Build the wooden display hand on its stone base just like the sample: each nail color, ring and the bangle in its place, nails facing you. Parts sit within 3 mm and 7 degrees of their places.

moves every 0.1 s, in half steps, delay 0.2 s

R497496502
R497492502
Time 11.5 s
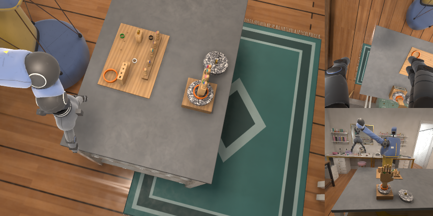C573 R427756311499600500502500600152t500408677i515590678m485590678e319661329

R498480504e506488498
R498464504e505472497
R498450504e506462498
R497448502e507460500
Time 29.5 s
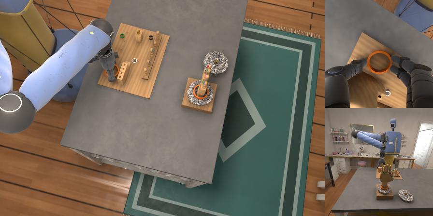C573 R441827395500600500480500598063t500457677i515542678m485542678e396699306

R497482503
R500460503t500509499
R502428509e489460497
R509402516500498500500e493442501
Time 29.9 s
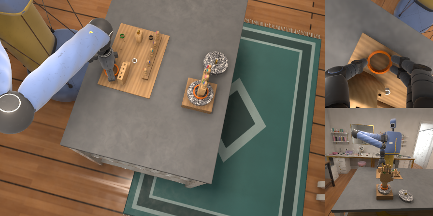C573 R441824395500600500480500598061t500458676i515542678m485541678e396698306

R527390532500492500500e513436518
R543392547499486501500e538434533
R562406562499482501500
R579424568499478501500e571446557
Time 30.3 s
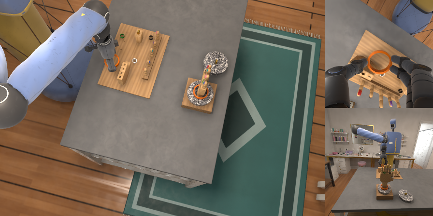C573 R445804399501600500476500597061t500458676i515542678m485541678e396687308

R591446569500474503500e576428574
R598460565500472500500e573430580
R605474558499472499500e569438581
R611486553501470499500e566458581
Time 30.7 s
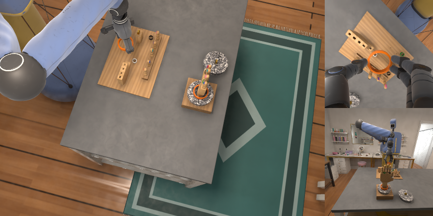C573 R464789413500600500459500591061t500458676i515542678m485541678e412671322

R619498543501470499500e564486572
R622506532500470497500e562506568
R622516521500470497500e558516563
R624522514500470497500
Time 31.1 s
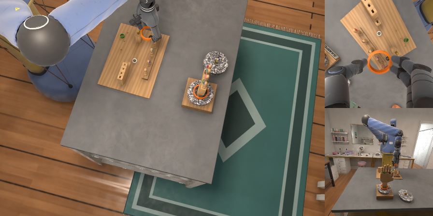C573 R489787424499600500439499580061t500458676i515542678m485541678e427661340

R623528504500470497500e554540556
R621532495499470496500e550544554
R618538484499470496500e547538560
R617540474499470496500e547536566
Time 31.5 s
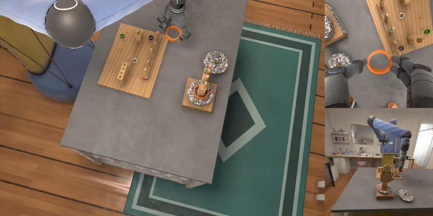C573 R517793426498600500423498563061t500458677i515542678m485541678e441666355

R613540467499472496500e544538566
R609544459499474496500
R598546453499476496500
R588544451499478496500e536576554
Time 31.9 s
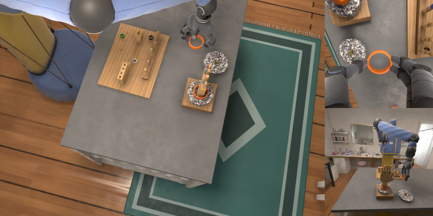C573 R540801421498600500412498547061t500458677i515542678m485541678e451673371

R568538456499482496500e531574548
R548534464499486496500e524568541
R529526473497490497500
R515520484497496497500
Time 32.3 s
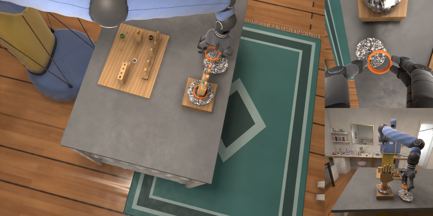C573 R560811411498600501405498531061t500458677i515542678m485541678e459686384

R505510493
hold
R496500501
hold
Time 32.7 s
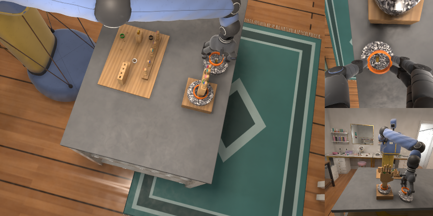C573 R565815407500600500404500527061t500458677i515542678m485541678e461692387

hold
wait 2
R497498500
hold
hold
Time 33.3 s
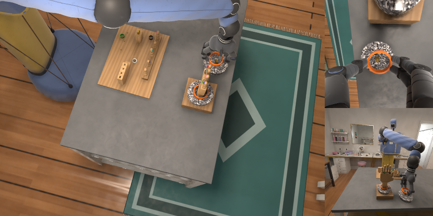C573 R565816407500600500404500527061t500458677i515542678m485541678e461692387

hold
R497498503
R500502503
R501504504
R501506504
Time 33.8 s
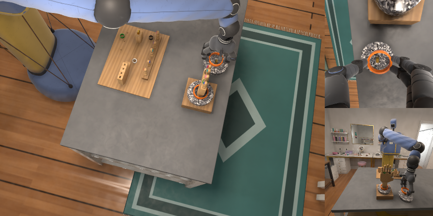C573 R565816407500600500404500527061t500458677i515542678m485541678e461692387

R500506503
R500506503
R500506503
R500506503
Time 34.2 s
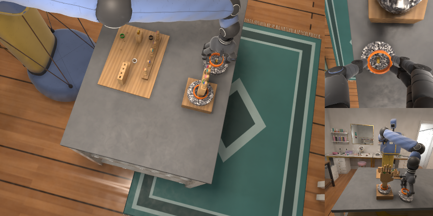C573 R566818407500600500404500527061t500458677i515542678m485541678e462694388

R500506503
R500506503
R500506503
R499506501497500500500
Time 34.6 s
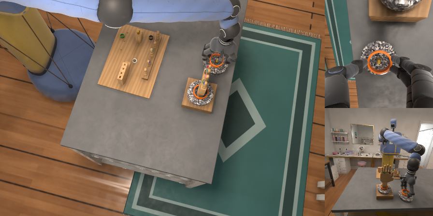C573 R567820408500600500404500527061t500458677i515542678m485541678e462695390

R499506501e506532521
R497504503e504534516
R496504501e505528509
R497502500
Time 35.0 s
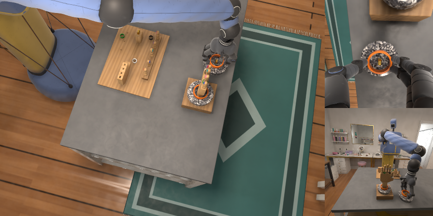C573 R567822408500600499404500527061t500458677i515542678m485541678e463698391

R499504501
R497504503
R497504503
R497496503
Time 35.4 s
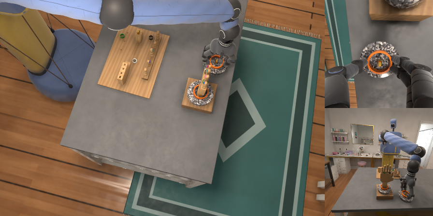C573 R567823407500600499404500527061t500458677i515541678m485541678e463700391

hold
hold
hold
hold
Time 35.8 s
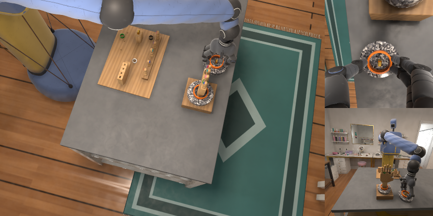C573 R567823407500600499404500527061t500458677i515541678m485541678e463701391

hold
Rt500506499i500495500m500496500
Rt500501500i500499500m500499500
Rt500499500i500501500m500501500
Rt500498500i500502500m500502500
Rt500497500i500503500m500504500
Rt500495500i500505500m500505500
Rt500495500i500504500
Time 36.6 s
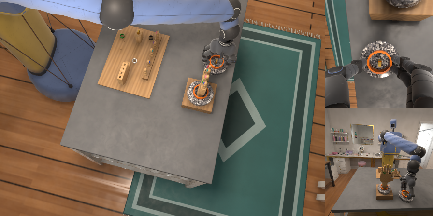C573 R567823407500600499404500527064t500457677i515543678m485542678e463700391

Rt500497500m500502500
R496494501
R496488501
R497478503
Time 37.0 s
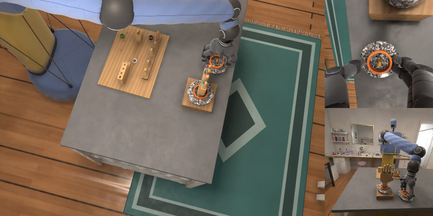C573 R567823407500600499404500527073t500451677i515547678m485547678e463700391

R497468503
R497464500
R497472500
R497484503
